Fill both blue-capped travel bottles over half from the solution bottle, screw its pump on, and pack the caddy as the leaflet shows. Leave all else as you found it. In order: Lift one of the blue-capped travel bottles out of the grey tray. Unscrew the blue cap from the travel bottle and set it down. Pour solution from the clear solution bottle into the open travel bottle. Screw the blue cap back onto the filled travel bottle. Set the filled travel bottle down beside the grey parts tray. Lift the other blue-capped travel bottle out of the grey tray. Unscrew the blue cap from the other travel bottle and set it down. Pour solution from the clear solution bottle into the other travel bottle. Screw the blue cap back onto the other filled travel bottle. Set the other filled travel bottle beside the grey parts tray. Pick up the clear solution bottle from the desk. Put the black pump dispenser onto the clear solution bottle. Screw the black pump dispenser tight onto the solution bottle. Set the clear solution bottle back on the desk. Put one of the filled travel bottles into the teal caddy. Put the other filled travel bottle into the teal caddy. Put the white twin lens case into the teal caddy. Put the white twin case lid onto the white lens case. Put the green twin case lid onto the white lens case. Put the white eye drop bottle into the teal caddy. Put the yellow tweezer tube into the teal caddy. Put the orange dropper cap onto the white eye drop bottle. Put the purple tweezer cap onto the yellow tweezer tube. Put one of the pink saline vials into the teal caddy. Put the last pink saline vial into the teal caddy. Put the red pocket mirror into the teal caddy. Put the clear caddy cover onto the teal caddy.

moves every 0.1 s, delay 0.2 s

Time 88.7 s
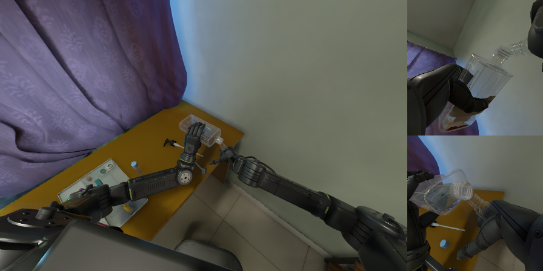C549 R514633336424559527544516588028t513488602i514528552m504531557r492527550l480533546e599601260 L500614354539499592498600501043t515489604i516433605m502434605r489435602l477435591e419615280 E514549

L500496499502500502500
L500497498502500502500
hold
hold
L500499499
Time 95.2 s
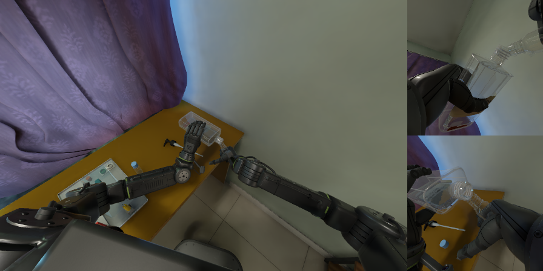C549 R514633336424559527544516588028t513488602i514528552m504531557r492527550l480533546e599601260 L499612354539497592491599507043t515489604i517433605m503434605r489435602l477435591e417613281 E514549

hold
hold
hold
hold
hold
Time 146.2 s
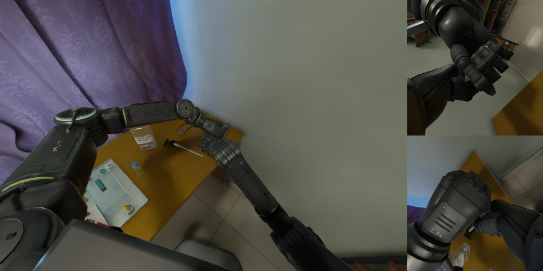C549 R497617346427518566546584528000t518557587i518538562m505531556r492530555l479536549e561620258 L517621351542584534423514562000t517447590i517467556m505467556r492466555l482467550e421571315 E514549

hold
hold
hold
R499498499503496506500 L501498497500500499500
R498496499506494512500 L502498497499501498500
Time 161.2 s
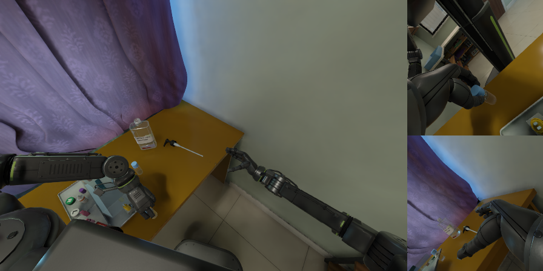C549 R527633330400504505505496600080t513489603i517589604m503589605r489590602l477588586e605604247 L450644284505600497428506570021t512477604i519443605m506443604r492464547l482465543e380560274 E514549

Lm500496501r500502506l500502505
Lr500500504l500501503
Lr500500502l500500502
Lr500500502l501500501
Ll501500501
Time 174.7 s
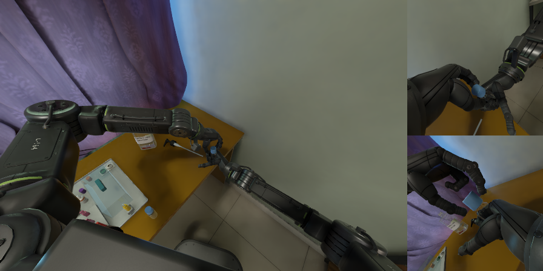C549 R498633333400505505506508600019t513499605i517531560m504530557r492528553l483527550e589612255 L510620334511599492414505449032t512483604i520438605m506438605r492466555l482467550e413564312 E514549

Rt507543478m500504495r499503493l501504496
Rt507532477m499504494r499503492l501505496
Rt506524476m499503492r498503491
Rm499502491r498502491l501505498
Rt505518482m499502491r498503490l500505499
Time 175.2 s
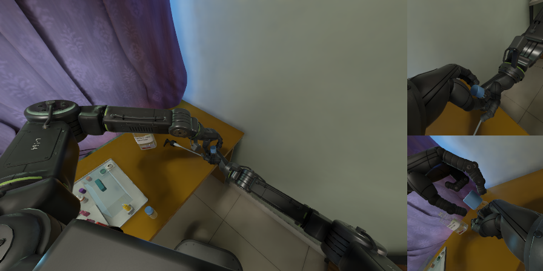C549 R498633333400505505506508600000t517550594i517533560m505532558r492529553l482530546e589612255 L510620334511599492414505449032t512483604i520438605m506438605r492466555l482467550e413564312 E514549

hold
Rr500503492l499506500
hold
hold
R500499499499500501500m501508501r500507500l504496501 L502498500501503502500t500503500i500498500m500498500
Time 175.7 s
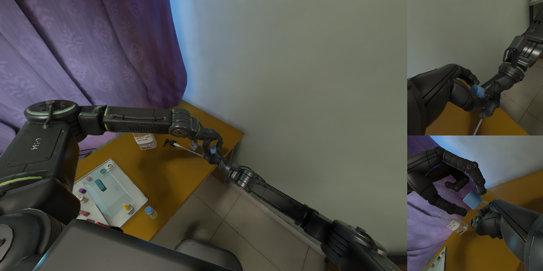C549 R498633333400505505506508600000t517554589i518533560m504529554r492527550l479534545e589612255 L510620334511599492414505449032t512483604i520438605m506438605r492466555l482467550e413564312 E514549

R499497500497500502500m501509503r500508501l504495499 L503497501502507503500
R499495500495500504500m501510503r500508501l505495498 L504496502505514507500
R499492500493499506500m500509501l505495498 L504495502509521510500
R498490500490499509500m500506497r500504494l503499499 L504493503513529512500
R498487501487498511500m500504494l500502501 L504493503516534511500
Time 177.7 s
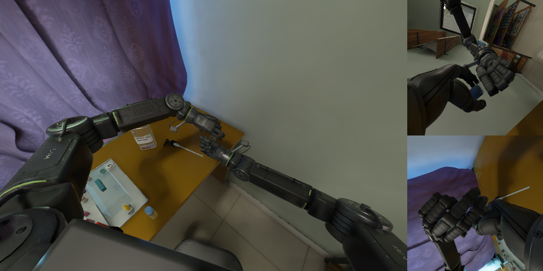C549 R497608340420444520471565570000t517554588i518534560m505533559r493531555l483527544e592603265 L514613346558579519434533567036t512485604i520436605m506436605r492466556l482467550e416576311 E514549

L510513502
Rl500502501 L509512501
Rl501501500 L507511501
Rl502500499 L506508501
Rl503501498 L504505501
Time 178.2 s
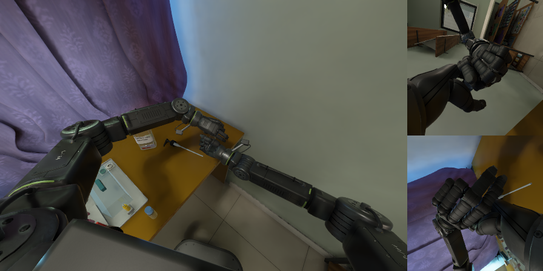C549 R497607341422442521469566568000t517554588i518534560m505534559r493531555l480532546e592602266 L518618348559579519434534567036t512485604i520436605m506436605r492466556l482467550e421580312 E514549

hold
L501501499
hold
hold
hold
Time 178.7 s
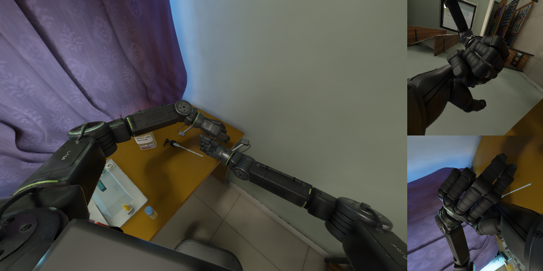C549 R497607341422442521469566568000t517554588i518534560m505534559r493531555l482531545e592602266 L520621349559579519434533567036t512485604i520436605m506436605r492466556l482467550e423581312 E514549

Lt500504500i498506500m498506500
Li499511501m498514500
Li498522493m499521491
Li499522492m500520489
Li498521489m501519487
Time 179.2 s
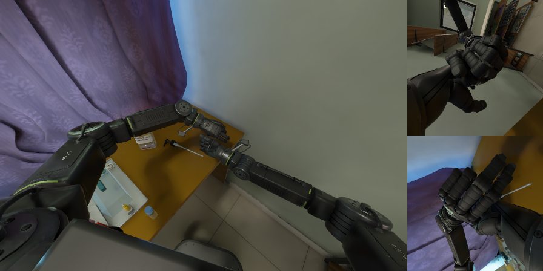C549 R497607341422442521469566568000t517554588i518534560m505534559r493531555l482531545e592602266 L520621349559579519433533567033t512488604i519441606m504442606r492466556l482467550e423581312 E514549

Li498515489m501516485
Li499510490m500514484
Li499505492m500510485
Li500503493m500505488
Li500502493m500501490
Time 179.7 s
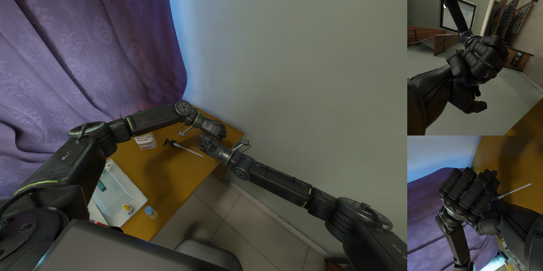C549 R497607341422442521469566568000t517554588i518534560m505534559r493531555l482531545e592602266 L520621349559579519433533567004t512489604i516472590m505473584r492466556l482467550e423581312 E514549

Li500502493m500499492
Li500501493m500498493
Li500500494m500497494
Lt500503500i500499494m500496495
Lt500499500i500499493m500496494
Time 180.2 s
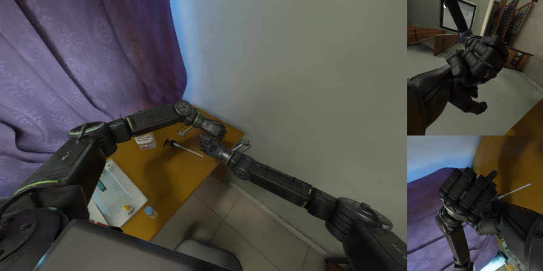C549 R497607341422442521469566568000t517554588i518534560m505534559r493531555l482531545e592602266 L520621349559579519433533567001t512490604i516476577m505476566r492466556l482467550e423581312 E514549

Li500499493m500496494
Li500499493m500496494
Li500498494m500496494
Li500497494m500496494
L500498498i500497495m500496494
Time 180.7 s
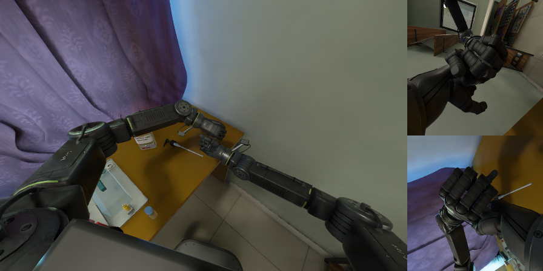C549 R497607341422442521469566568000t517554588i518534560m505533559r492531555l482531545e592602266 L520621349559579519434533567004t512489604i516474567m505471559r492466556l482467550e423582312 E514549

Li501497495m500496494
Li501496495
Li501496495m500496494
Li500496496
Li500496496
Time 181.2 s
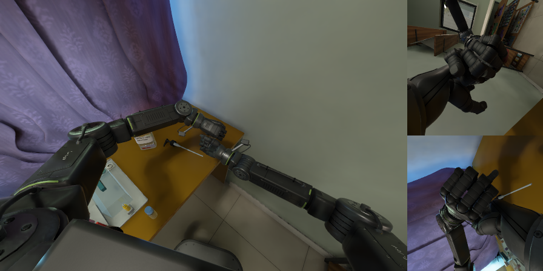C549 R497607341421442521470566569000t517554589i518534560m505533559r492531555l482531545e592603265 L520621349559579519434534567007t512489604i517469558m504469557r492466556l482467550e424582312 E514549

Li500496495m501496494
hold
Lt500503500i501497494
Lt500490500
Lt501475499m500496495
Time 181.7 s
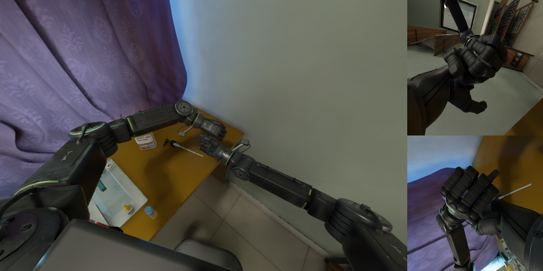C549 R497607341421442521470566569000t517554589i518534560m505533559r492531555l482531545e592603265 L520621349559579519434534567007t512488604i517467556m505469556r492466556l482467550e424582312 E514549

Lt505458489m499495495
Lt508455476
Lt509460466
Lt507469458i500496495
Lt505474459
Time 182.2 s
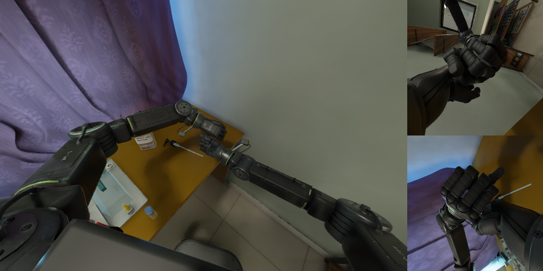C549 R497607341421442522470566569000t517554589i518534560m505533559r492531555l482531545e592603265 L520621349559579519434534567000t516453597i517467556m504468556r492466556l482467550e424582312 E514549

Lt505476462i498497494
Lt504477465i498498491
Li497498491
hold
hold
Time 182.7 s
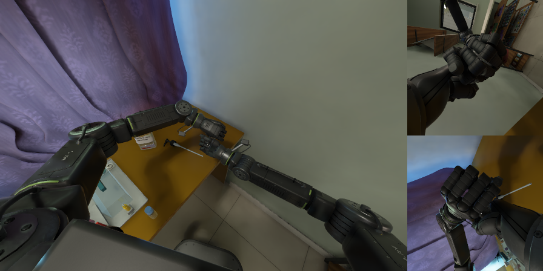C549 R497607340421442522470566568000t517554589i518534560m505534559r492531555l482531545e592603265 L520621349559579518434534567000t519443584i517464556m504468555r492466556l482467550e424582312 E514549

R500502501497502497500 L500497498501499502500
R499503502494504492500 L500497498502498503500
R498504502492505489500 L499497498502498503500i502501496m500498498
R498505501492505489500 L499497498502497503500i504501494m501496497
R498506502492506488500 L499498498503497503500i504501491m501495495
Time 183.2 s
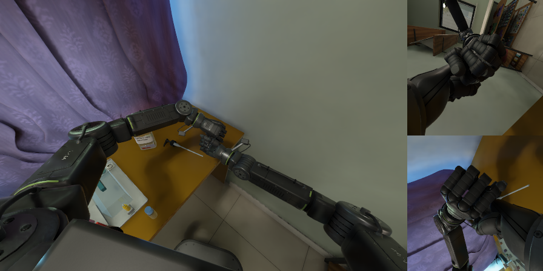C549 R497607341419447525475570567000t517554589i518534560m505533559r492531555l482531545e591605263 L520621349557580519433532567000t526441583i515464557m504468556r492466556l482467550e424581312 E514549

R499506502492506489500 L499498499503497504500i505499491m501496494
R500505502494504492500 Li503499490m500497492
Li501499489m500498490
hold
hold
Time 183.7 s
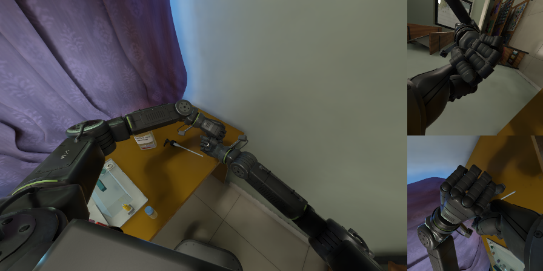C549 R496610342414466537494580560000t517554589i518534560m505533559r492531554l482531544e583615256 L519622350555581522431528567000t528434574i520464557m505466557r492466556l482467550e423580313 E514549

hold
R500503501496503495500 L500497497502497503500
R500505502493505490500 L500497498502497504500
R500507503491507486500 L499497498503497505500e497488503
R500507504490507486500e479506503 L499497498503496505500
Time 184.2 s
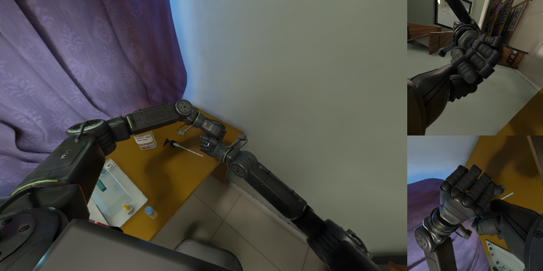C549 R496610343414468539496581559000t517554589i518534560m505533558r493531554l482531544e583616255 L519622350554581522431528567000t528433573i519464557m505467556r492466556l482467550e423580313 E514549

R501507504490508485500 L499497499503496505500
R501508503489508485500 L499497498503496505500
R501508503490508485500 L499497498503496505500
R501508503490507486500 L498496498503497505500
R502508503490507486500 L498496498503497505500
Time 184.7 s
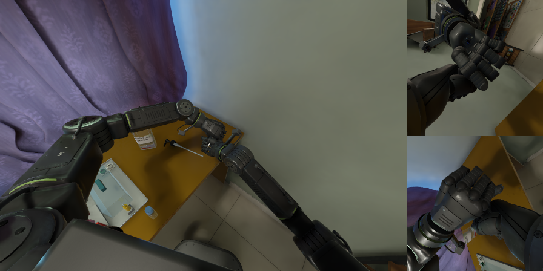C549 R496614344414494551521586546000t517554589i518534560m505533558r492531555l482531544e575618256 L519622350549583527428522566000t528433573i519464557m505468556r492466556l482467550e423577314 E514549

R503507502490507487500 L499496498503497504500
R502505502492504491500 L499496498
R501503501
R501502501498500499500
hold
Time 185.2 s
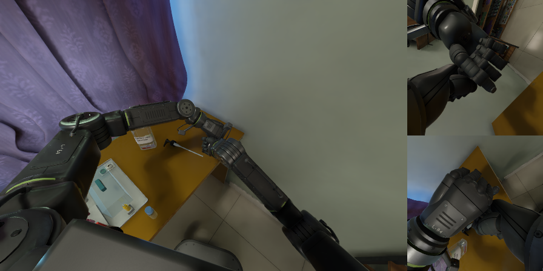C549 R497617345422519559543585531000t517554589i518534560m505533558r492531555l482531545e569616262 L518622351544584531425515564000t528433573i519464557m505468555r492466556l482467550e422574314 E514549

R501502500
Lt497493492i500504504m500503506
Lt493519523i500503505m500500511
Lt491534530i500501508m500497514
Lt490539523i500496512m499495515
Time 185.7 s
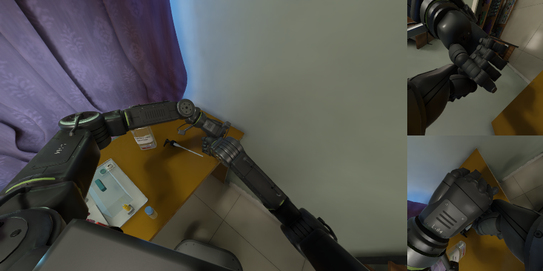C549 R497617345423521560545584530000t517554589i518534560m505533558r492531555l482531545e568616263 L518622351543585531425515564000t528433573i519465557m505469557r492466556l482467550e422574314 E514549

Lt492537509i500494512m499492514
Lt492532502i499492512m499490514
Lt495521500i498490511m499488513
Lt499508501i499491510m499486512
Lt502499501i500495508m500486510
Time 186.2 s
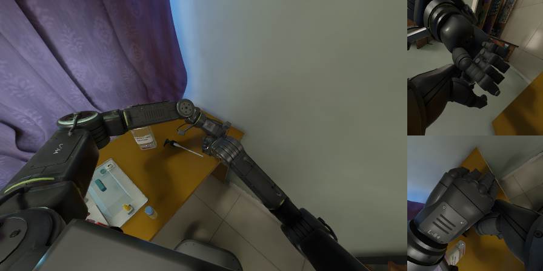C549 R497618346422521559544585529000t517554589i518534560m505533559r492531555l482531545e569616263 L518621350543585532424515564016t516488603i518459576m504459582r492466556l482467550e421573314 E514549

Li500498506m500489508
Lt502497501i500499506m500492507
Li500499505m500494506
Li500498505m500495505
Li500497505m500494505
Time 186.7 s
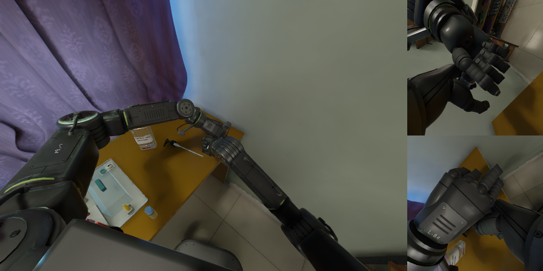C549 R497618346422520559544585529000t517554589i518534560m505533559r492531555l482531545e569616263 L518621350543585532424515563031t518490605i517451589m504441598r492466556l482467550e421573314 E514549

L501500499499499501500t495497500i501490511m502497505
L500501498492496504500t495493499i502487512m502497503
L499502497486494507500t496488498i502493508m501502500r500500498l500500499
L498497496488494506500t498500499i502495503m500501500r500501500l501500500
L496492495493497504500r500500501
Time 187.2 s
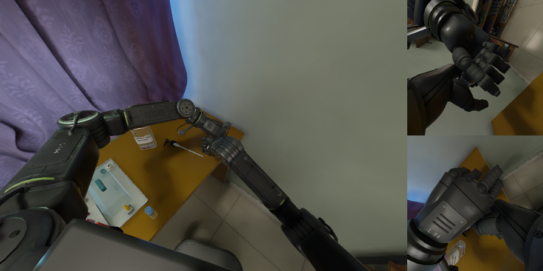C549 R497618346422520559544585529000t517554589i518534560m505533559r492531555l482531545e569616263 L518622350541586530423515562036t514486605i518441602m505435605r492466556l482467550e422573314 E514549

L495486495t500505501r500500501l500500501
R500499498501500500500 L494483494499500501500i500499500
R500500498503499500500 L494482494498500501500
R500501497505499500500 L494483493496501502500
R501503497507498500500 L495485493494502504500e500489502
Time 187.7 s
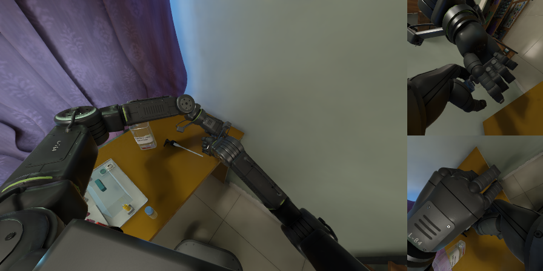C549 R497618346422520559544585530000t517554589i518534560m505533559r492531555l482531545e569616262 L515618348535591522419517556038t513486605i520436605m505436605r492466556l482467550e421569315 E514549

R501504496509497499500 L496487493492503505500e505490504
R500505495512496499500 L497491493491503506500e508492505
R500506494515495498500 L497495494490504506500e512495506
R500507493518493498500 L498499494490504506500
R500507492519492497500e505510477 L499502494490504507500
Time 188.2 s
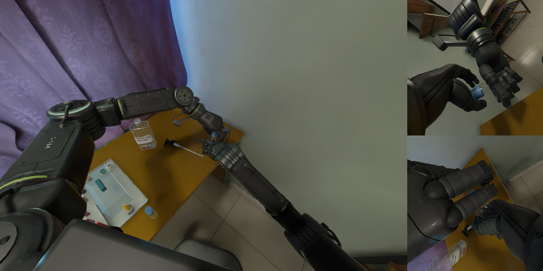C549 R497619345420514558544580540000t517554589i518534560m505533559r492531555l482531545e571618259 L513613346530595512420518557038t513486605i520436605m505436605r492466556l482467550e421566316 E514549

R501509492521491496500 L500505493490504507500
R501509492523490495500 L500505492491505507500
R501511492524489494500 L499505492492505506500
R501511492525488493500 L499505492493505506500
R502511492524488492500 L499506492494505506500
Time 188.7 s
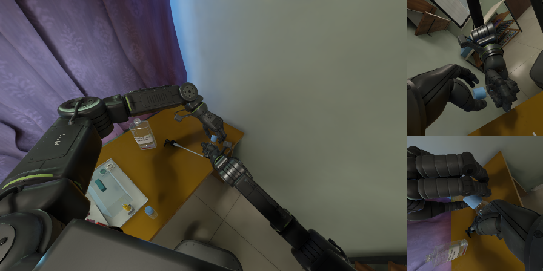C549 R496623342413503550541562567000t517554589i518534560m505533559r492531555l482531545e574622250 L512614343521598496421519559038t513486605i520436605m505436605r492466556l482467550e427565318 E514549

R502511492524487492500 L499506491495505506500
R502511492523487492500 L499506491497504506500
R502511493521486491500 L499505491498504505500
R502509493519487491500 L499505491500508505500
R502509493517487492500 L499505491502515504500e517494505
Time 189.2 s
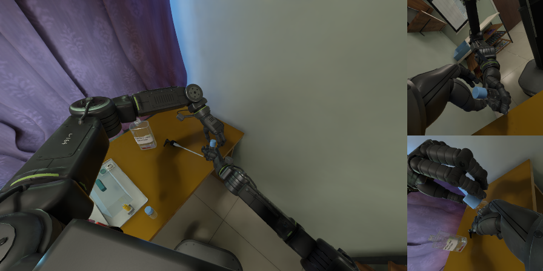C549 R496628338405498533531528591000t517554589i518534560m505533559r492531555l482531545e578622245 L511617339511598486424518563038t513486605i520436605m505436605r492466556l482467550e431566319 E514549

R502508493515488493500 L499504492506525502500e523482507
R502507494513489494500 L500503491510535500500e530474508
R502505495510491494500 L499503492515543497500e531465507
R502504495508492495500 L498502492518549495500e531459504
R501503496506494496500 L497501493518552493500e531457502
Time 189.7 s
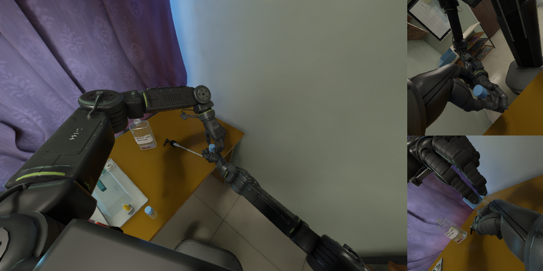C549 R497632335401503514514500599000t517554589i518534560m505533559r492531555l482531545e581620248 L510619336504599489444511582038t513486605i520436605m505436605r492466556l482467550e438561321 E514549

R501502497505495497500 L497500495517553493500e525465499
R500501498 L498500496515549493500e521472498
L498500497512544494500e516477497
L498500498509534495500
L498499499506524497500
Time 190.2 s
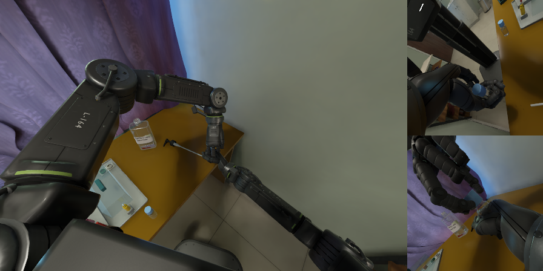C549 R497633334400508506505490599000t517554589i518534560m505533559r492531555l482531545e583618250 L509620334514598510517488598038t513486605i520436605m505436605r492466556l482467550e449545322 E514549

L499499499503514498500
hold
hold
hold
Rt501501503i499501494m499501494r499501493l499501501
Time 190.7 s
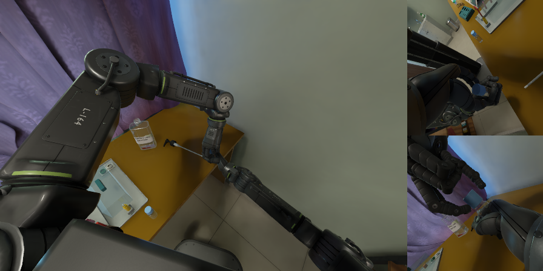C549 R497634334400508505504490599000t517554589i518534560m505533559r492531555l482531545e583618250 L509620334523596512549478584038t513486605i520436605m505436605r492466556l482467550e452541322 E514549

Rt496474514i499501491m499501491r499502490l498501502
Rt496460514l498502503
Rt497453509
Rt499458502r499503493l502502501
Rt500473499l504501500
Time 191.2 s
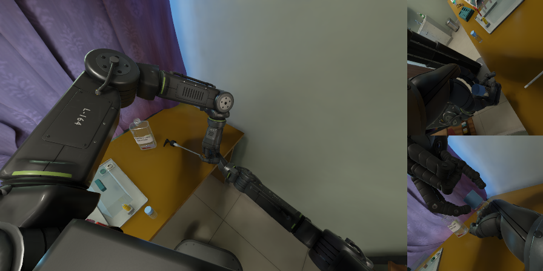C549 R497634334400508505504490599000t514525603i517531557m504530555r492529552l479532547e583618250 L509620334523597512549478584038t513486605i520436605m505436605r492466556l482467550e452541322 E514549

Rt500484498m500505496l505500498
Rl507499497
Rl508498496
hold
Rl506498497
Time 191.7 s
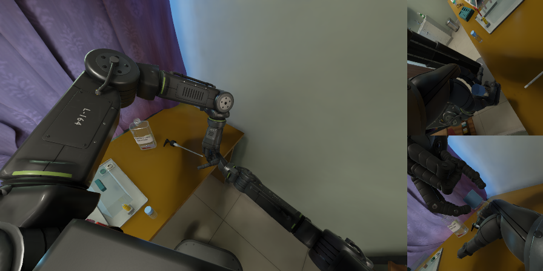C549 R497634334400508505504490599029t513489603i517531556m505530555r492528552l480532546e583618250 L509620334523597512549478584038t513486605i520436605m505436605r492466556l482467550e452541322 E514549

Rl498503502
Rl496506503
Rl496506503 Lt500497500i500503500m500502500
Rl498507503 L498500498500499500500t500491500i500508500m500508500
Rl501504502 L497501496500498500500t500487500i500512500m500511500
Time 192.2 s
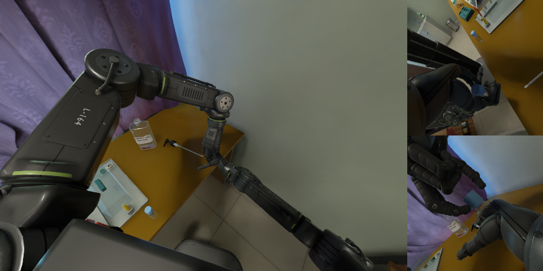C549 R497634334400508505504490599030t513488603i517531556m505530556r491529552l480530546e583618250 L509620334523597512549478584038t513486605i520436605m505436605r492466556l482467550e452541322 E514549

Rl504500500 L497501497500496500500t500488500i500512500m500512500
Rl505495497 L498500498500494500500t500498499i499500500m500500499l500500499
Rl507495497 L499500499499488499500t501493497i499501499m500500499r500500498l500499498
Rl509496497 L500500499497480499500t501485494i499504497m500502497l501500498e492502500
Rr499504493l510497496 L500499498495464498500t501485495i499506498m500505498r500500497l501500498
